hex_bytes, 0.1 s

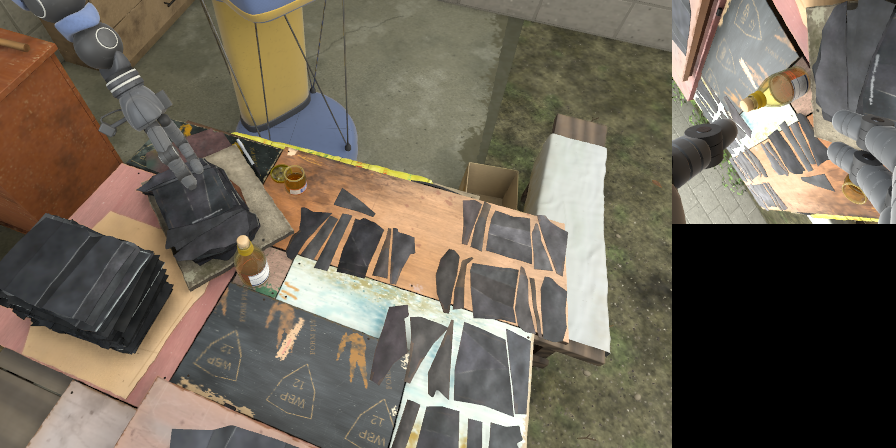R -290 704 548, 46 75 -48, -27 63 73, 80, tips 0 -52 177, 15 51 178, -15 51 178. Camera 1651, 0 85 52, 100 0 0

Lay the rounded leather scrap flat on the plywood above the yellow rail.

80A7FE83F7C880C8E3786800800800800800800800800800
